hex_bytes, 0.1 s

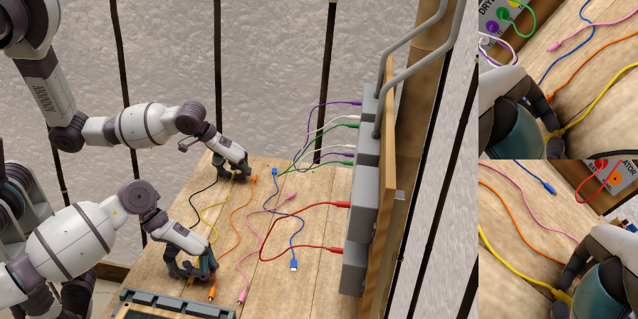R -113 872 852, 3 98 -21, 97 -7 -22, 7, tips 23 39 133, 26 78 135, 8 54 93. L -13 874 1308, 12 98 18, -96 7 27, 0, tips 25 -44 130, 27 -72 133, 9 -54 87. Base. Camera 872, 0 52 85, 100 0 0

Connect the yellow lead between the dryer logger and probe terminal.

800800800800800800F9C80A80E7FA8017F47F7800800800800800800800800800FFF8017E67FF7FF80E8058007FC7ED800800800
